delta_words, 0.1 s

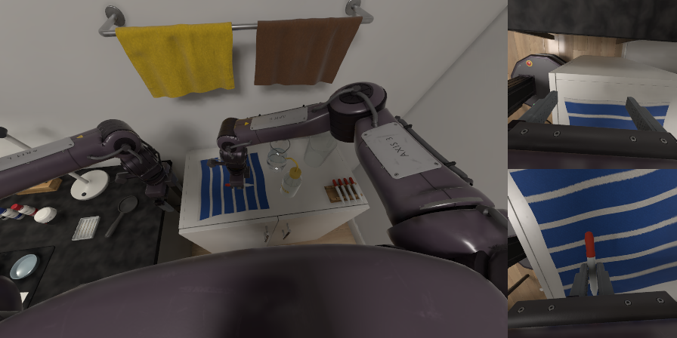R -58 619 321, 0 100 0, 0 0 100, 13. L -299 572 259, 0 100 0, -11 0 99, 110. Base. Camera 1044, 0 84 54, 100 0 0

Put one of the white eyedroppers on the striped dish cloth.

R left 20 down 13 away 27 ccw 5 close 3 L right 0 tipaway 0 B500500500
